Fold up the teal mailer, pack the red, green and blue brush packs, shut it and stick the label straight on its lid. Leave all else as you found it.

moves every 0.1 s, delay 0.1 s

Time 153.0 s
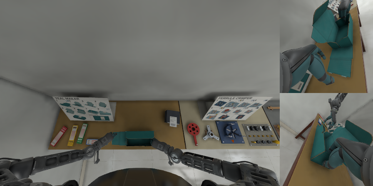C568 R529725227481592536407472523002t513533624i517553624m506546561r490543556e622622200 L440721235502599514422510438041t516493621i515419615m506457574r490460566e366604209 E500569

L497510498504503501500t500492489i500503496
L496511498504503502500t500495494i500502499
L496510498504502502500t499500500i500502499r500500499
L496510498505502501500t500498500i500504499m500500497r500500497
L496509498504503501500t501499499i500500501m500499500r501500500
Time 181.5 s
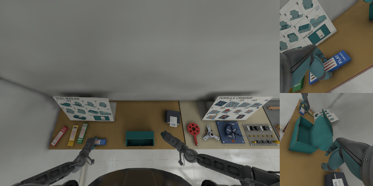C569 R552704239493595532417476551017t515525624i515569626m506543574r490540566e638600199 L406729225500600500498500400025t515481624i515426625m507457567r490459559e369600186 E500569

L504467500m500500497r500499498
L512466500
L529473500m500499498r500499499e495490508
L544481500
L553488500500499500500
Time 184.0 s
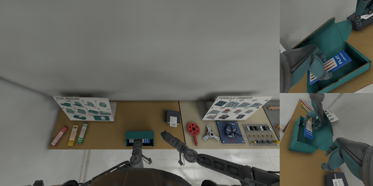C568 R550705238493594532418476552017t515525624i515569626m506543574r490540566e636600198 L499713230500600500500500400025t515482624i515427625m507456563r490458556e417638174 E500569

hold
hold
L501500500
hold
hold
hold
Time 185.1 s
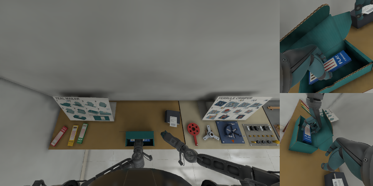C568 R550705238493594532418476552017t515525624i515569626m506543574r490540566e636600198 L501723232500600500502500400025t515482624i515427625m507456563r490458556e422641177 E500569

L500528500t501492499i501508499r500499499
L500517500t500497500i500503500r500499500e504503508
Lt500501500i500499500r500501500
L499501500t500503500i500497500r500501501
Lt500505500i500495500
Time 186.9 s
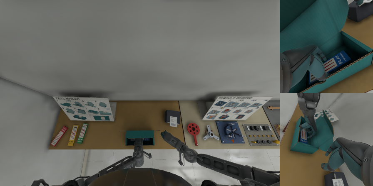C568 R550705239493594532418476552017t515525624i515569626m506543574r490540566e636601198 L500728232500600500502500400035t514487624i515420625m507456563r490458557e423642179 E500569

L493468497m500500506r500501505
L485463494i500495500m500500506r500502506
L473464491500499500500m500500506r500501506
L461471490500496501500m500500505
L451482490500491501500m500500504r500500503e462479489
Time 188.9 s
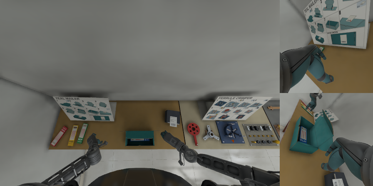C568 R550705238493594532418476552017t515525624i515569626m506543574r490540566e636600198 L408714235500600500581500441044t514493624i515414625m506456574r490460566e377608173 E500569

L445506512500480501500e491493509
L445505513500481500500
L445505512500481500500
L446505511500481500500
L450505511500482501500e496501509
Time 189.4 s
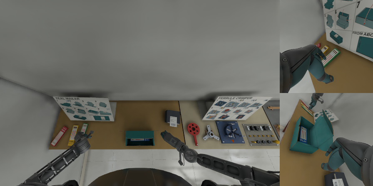C568 R550705238493594532418476552017t515525624i515569626m506543574r490540566e636601198 L381717241500600500596500471044t514493624i515414625m506456574r490460566e373605177 E500569

L458504510500485501500
L474502507500491500500
hold
hold
hold
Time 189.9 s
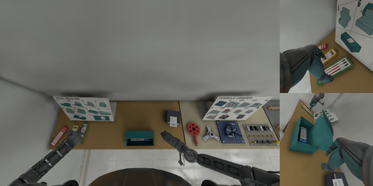C568 R550705238493595532418476552017t515525624i515569626m506543574r490540566e636600198 L369718244500600501599500485044t515493624i515414625m506456574r490460566e372606179 E500569

R500500500
L500507500
L500521499500501500500
L500531499
L501532499
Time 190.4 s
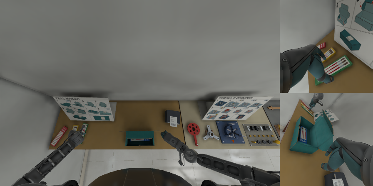C568 R550705238493594532418476552017t515525624i515569626m506543574r490540566e636600198 L369725243500600500599500484044t515493624i515414625m506456574r490460566e376611179 E500569

L501523500
L500512500
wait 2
Lt501499500i501499501
Lt501494500i501507501
Lt501488500i501513500
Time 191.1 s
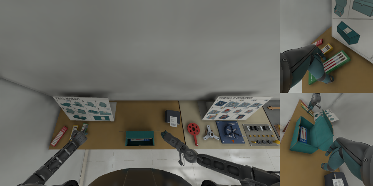C568 R550705238493594532418476552017t515525624i515569626m506543574r490540566e636600198 L369730244499600501599501484043t515493624i515415625m506456574r490460566e379616180 E500569

Lt500488500i500512500
Lt499490500i500511500
Lt499491500i500505500
Lt500497500i501506500
Lt501501500i501505500
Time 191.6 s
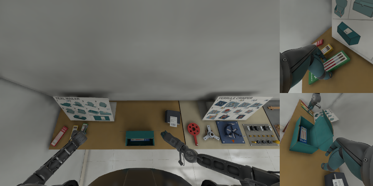C568 R550705238493594532418476552017t515525624i515569626m506543574r490540566e636600198 L369730244499600501599501484027t515482625i515424626m507456574r490460566e379615180 E500569

Lt501497499i502509499m500500499r500500499
Lt501492498i502513497m500500497r500500497
Lt500490498
Lt500489498i501513498m500500497r500500497
Lm500500497r500500497
Lm500500497
Lm500500497r500500497
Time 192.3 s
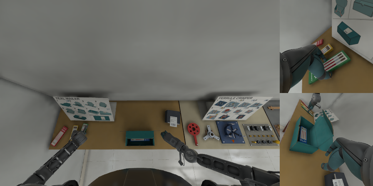C568 R550705238493594532418476552017t515525624i515569626m506543574r490540566e636600198 L369730244499600501599501484025t515481624i515426625m507456569r490460561e379616180 E500569

hold
Lt501489499m500500497r500499497
L502495499
L502483499e489485500
L504471499499502500500t501489498m500499498r500499498e483476499
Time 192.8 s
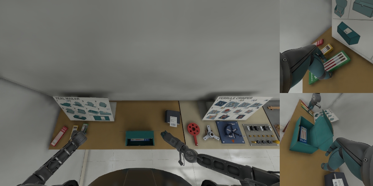C568 R550705238493595532418476552017t515525624i515569626m506543574r490540566e636600198 L370728243500600501599500484025t515481624i515426625m507456565r490459557e377613179 E500569

L510465497499504500500e482472498
L524470493500509500500e487476495
L539481489500515500500m500500499r500499499e493484493
L550490486500519500500e500494492
L554494486500520500500e503499492
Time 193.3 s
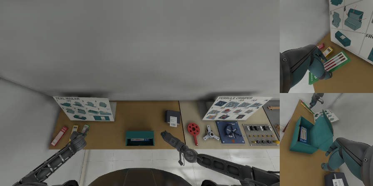C568 R550705238493594532418476552017t515525624i515569626m506543574r490540566e636600198 L386715239499600500593501463025t515481624i515426625m507455563r490457555e372604177 E500569

L553495486500521500500e505501492
L552496486500521499500e505503493
L552496486500521499500e506505493
L552495486500521500500e507507493
L552495487500521500500e509508493
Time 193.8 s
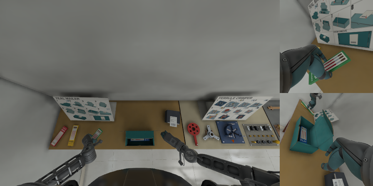C568 R550705238493594532418476552017t515525624i515569626m506543574r490540566e636600198 L412713232499600500574501432025t515481624i515426625m507455563r490457555e375606173 E500569

L552495486500521499500e511509493
L552495486500520499500e511509493
L553495487500520499500e512512494
L554496489500520500500e514515495
L555497491500520500500
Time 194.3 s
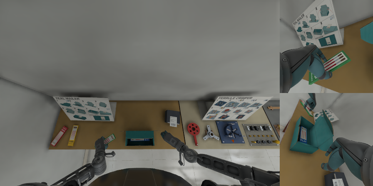C568 R550705238493594532418476552017t515525624i515569626m506543574r490540566e636601198 L436711226499600500549500413025t515481624i515426625m507455563r490457555e381612170 E500569

L556497494500519499500
L556499498500518499500
L556500502500517499500
L557501505500516500500
L557501506500516500500e528526506
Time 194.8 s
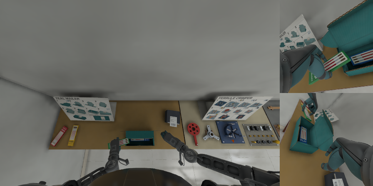C568 R550705238493594532418476552017t515525624i515569626m506543574r490540566e636600198 L464711225499600500520500402025t515481624i515426625m507455563r490457555e393623168 E500569

L557501507500515500500e529526509
L555502508500513499500
L555503509500510499500
L552504509500506499500
L545504509
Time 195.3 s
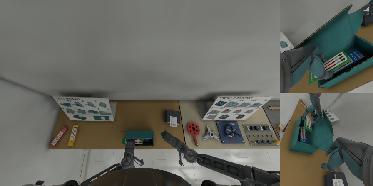C568 R550705238493594532418476552017t515525624i515569626m506543574r490540566e636600198 L491712229499600500500500400025t515481624i515426625m507455563r490457555e411635172 E500569

L530503507
L514502504
hold
hold
hold
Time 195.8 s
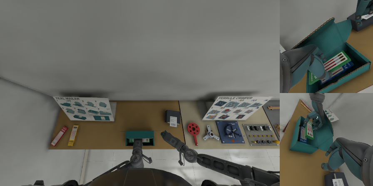C568 R550705238493594532418476552017t515525624i515569626m506543574r490540566e636600198 L499713231500600500500500400025t515481624i515426625m507455563r490457555e418638172 E500569

L502509504
L504518507500499500500t502488498i501511498e508507510
L504524507
L502524504
L499525501
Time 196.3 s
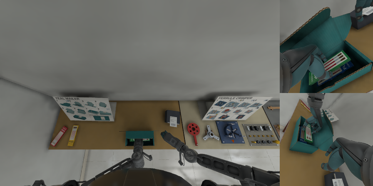C568 R550705238493594532418476552017t515525624i515569626m506543574r490540566e636600198 L500721233500600500501500400025t516481624i515426625m507455563r490457555e421640176 E500569

L499523501t501491499i501508499
L500514500t500497500i500503500
L501505500t500501500i500499500
Lt500503500i500497500
Lt500505500i500495500
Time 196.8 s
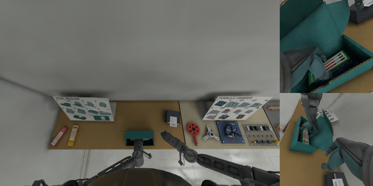C568 R550705238493594532418476552017t515525624i515569626m506543574r490540566e636600198 L500727233500600500501500400028t516483625i515424626m507455563r490457555e423641177 E500569

Lt499506500i500495500m500501505r500502505
Lt499503500m500502507r500501506
Lm500501509r500501507
Lr500501506
Lm500499504
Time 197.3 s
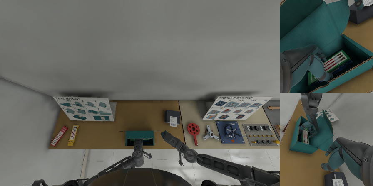C568 R550705238493594532418476552017t515525624i515569626m506543574r490540566e636600198 L500727233500600500501500400034t515487624i515419626m507457572r490459564e423641177 E500569

Lr500501503
hold
Lm500500501r500500501
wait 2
L500490500
L498479499t500506500i501494500
L491469495
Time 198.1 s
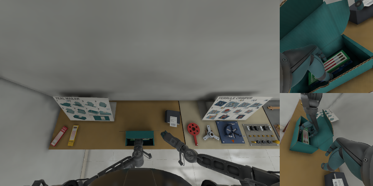C568 R550705238493594532418476552017t515525624i515569626m506543574r490540566e636600198 L500725233500600500501500400034t515487625i515419626m507456574r490460566e422640176 E500569

L481466490
L467470487500498500500e464483488
L456478487500495500500
L448488489500492500500
L444494490500490500500
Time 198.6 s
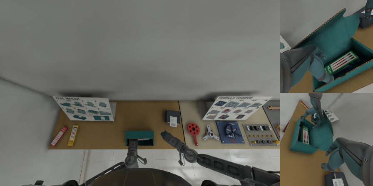C568 R550705238493594532418476551017t515525624i515569626m506543574r490540566e636600198 L483711228500600500507500400043t515493624i516414626m507456574r490460566e405632170 E500569

L443498491500488500500
L443499493500488501500e465474498
L444499495500489501500
L443500497500489501500
L443501499500489500500
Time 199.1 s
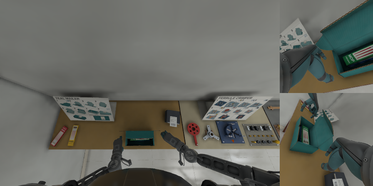C568 R550705238493594532418476551017t515525624i515569626m506543574r490540566e636600198 L458710225500600500524500403043t515493624i516414626m507456574r490460566e387618169 E500569

L443503502500490500500
L443503504500490500500e471474514
L443504505500490501500
L443504505499490501500
L443504506499490501500
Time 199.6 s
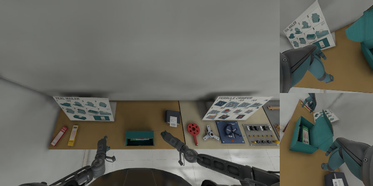C568 R550705238493594532418476551017t515525624i515569626m506543574r490540566e636600198 L430711226500600500540500409043t515493624i516414626m507456574r490460566e374605175 E500569

L443504506500490500500
L443504506500490500500
L443504505500490500500e482476521
L444504505500490501500e482477528
L443503506500490501500e484478531
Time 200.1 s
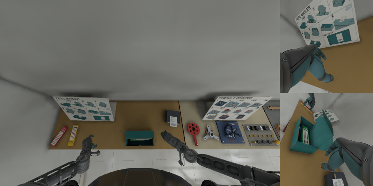C568 R550705238493594532418476551017t515525624i515569626m506543574r490540566e636600198 L399713230500600500557500418043t515493624i516414626m507456574r490460566e364592185 E500569

L443503506500490501500e487479527
L443504506500490500500
L444504505500490500500
L443503505500491500500
L443503505499491501500
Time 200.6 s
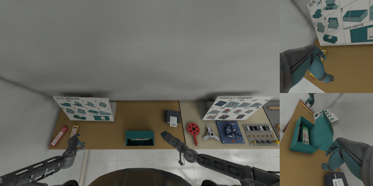C568 R550705238493594532418476552017t515525624i515569626m506543574r490540566e636600198 L373714233501600501569500428043t515493624i516414626m507456574r490460566e359583196 E500569

L443504505499490501500
L444504506500490501500
L444504506500490500500
L443503506500490500500
L443503506500490500500
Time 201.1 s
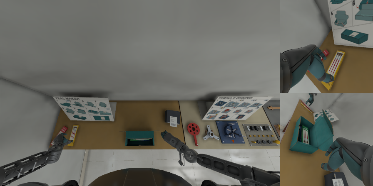C568 R550705238493594532418476552017t515525624i515569626m506543574r490540566e636600198 L345716236500600500580500440043t515493624i516414626m507456574r490460566e359582199 E500569

L445503505500491501500
L447504506500491501500
L452503505500492501500
L470502503500495500500
L488500501
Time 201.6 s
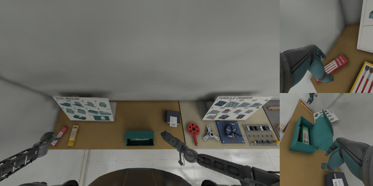C568 R550705238493594532418476552017t515525624i515569626m506543574r490540566e636600198 L319718238500600500588500453043t515493624i516413626m507456574r490460566e360588197 E500569

hold
hold
hold
L500514499500499500500
L501527498500498500500
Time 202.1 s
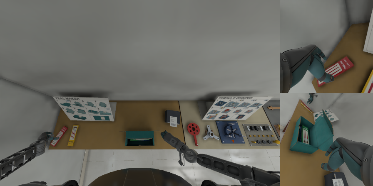C568 R550705238493594532418476552017t515525624i515569626m506543574r490540566e636600198 L317719239500600500589500454043t515493624i516413626m507456574r490460566e361589196 E500569

L503535498
L502530500
L500518501
hold
L502503499
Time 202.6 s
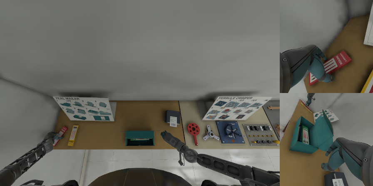C568 R550705238493594532418476552017t515525624i515569626m506543574r490540566e636600198 L317730238500600500589501455042t515493624i515415625m507456574r490460566e367603194 E500569

Li500498500
hold
Lt500488500i500512500
hold
hold
Lt500491500i500511500
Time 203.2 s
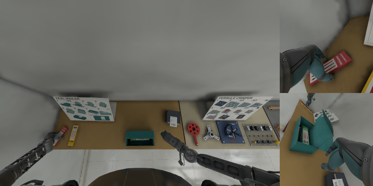C568 R550705239493594532418476552017t515525624i515569626m506543574r490540566e636600198 L317730239499600500589501455030t515484625i515422626m507456574r490460566e367603194 E500569

Lt500492500i500506500
Lt500498500i500506500
Li501505499
Lt501495498i502510498m500500498r500500498
Lt501490498i502514497m500500497r500500497
Lm500500497
Lt500490498m500500497r500500497
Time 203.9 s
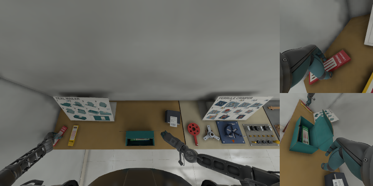C568 R550705238493594532418476552017t515525624i515569626m506543574r490540566e636600198 L317730238499600500589501455025t515481624i515426625m507456571r490460563e367603194 E500569

Lm500500497r500500497
L503503498m500500497
Lm500500497r500500497
hold
L503501498t501489499m500500497r500499497
L503490498
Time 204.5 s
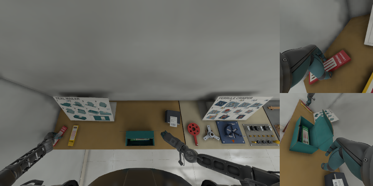C568 R550705238493594532418476552017t515525624i515569626m506543574r490540566e636600198 L317730238499600500589501455025t515481624i515426625m507456567r490460559e367603194 E500569

L503477498m500500497r500499498
L506466498500501500500
L515465498500503500500
L535476496500507500500t501489498m500499499r500499499e487460513
L549488495500510500500
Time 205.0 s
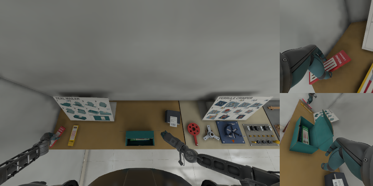C568 R550705238493594532418476551017t515525624i515569626m506543574r490540566e636600198 L322718237499600500588501453025t515481624i515426625m507456564r490459557e360585196 E500569

L557495494500511499500
L558497493499512499500
L557497494500512500500e498493508
L557497494500512500500e499498505
L556497495500512499500e500501501
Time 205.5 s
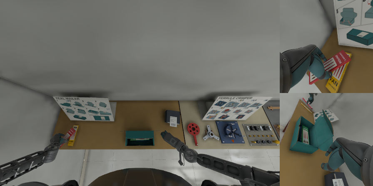C568 R550705238493594532418476552017t515525624i515569626m506543574r490540566e636601198 L353715234499600500576501435025t515481624i515426625m507455563r490458556e358581200 E500569

L556497494500512499500e501504497
L557497494500512499500e502507493
L558497494500512500500
L557497494500512500500
L557497494500512500500
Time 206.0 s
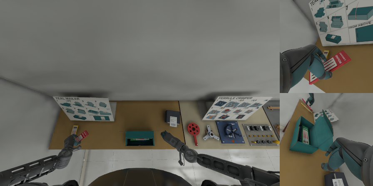C568 R550705238493594532418476552017t515525624i515569626m506543574r490540566e636600198 L378714231499600500562500422025t515481624i515426625m507455563r490458556e360585195 E500569

L556497495500512499500
L557497494500512499500
L557497494500512499500
L557496494500512500500
L557496495501511500500
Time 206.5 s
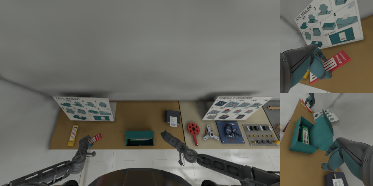C568 R550705238493595532418476552017t515525624i515569626m506543574r490540566e636600198 L406712228500600500545500411025t515481624i515426625m507455563r490458556e365595186 E500569

L557497494500511500500
L557497494500512499500
L556497495500512499500e519525487
L556497496500511499500
L557498497500510500500
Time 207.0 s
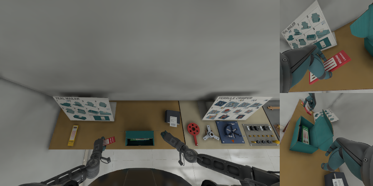C568 R550705238493594532418476552017t515525624i515569626m506543574r490540566e636600198 L434710225500600500526500404025t515481624i515426625m507455563r490458556e374608177 E500569

L558499499500510500500
L557500501500510499500
L557500504500509499500
L557500505500508499500
L558501505500508500500
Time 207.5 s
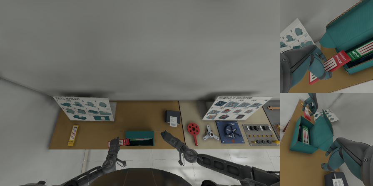C568 R550705238493594532418476552017t515525624i515569626m506543574r490540566e636601198 L463710225500600500510500401025t515481624i515426625m507455563r490458556e391623172 E500569

L557501505500508500500
L556502507500506500500
L554504508500504499500
L548505509e540522506
L539504509e533517508
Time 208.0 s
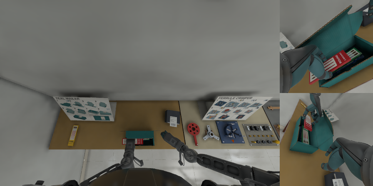C568 R550705238493594532418476552017t515525624i515569626m506543574r490540566e636601198 L491712228500600500500500400025t515481624i515426625m507455563r490458556e412636172 E500569

L522502505
L508500502
hold
hold
hold
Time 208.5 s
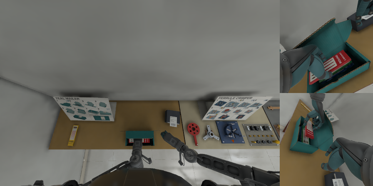C568 R550705238493594532418476552017t515525624i515569626m506543574r490540566e636600198 L499712230500600500500500400025t515481624i515426625m507455563r490458556e417638173 E500569

L502511504500501500500
L503522507
L502529508500501500500
L501527504t502492499i501508499r500499500
L500518501t500497500i500503500r500499500
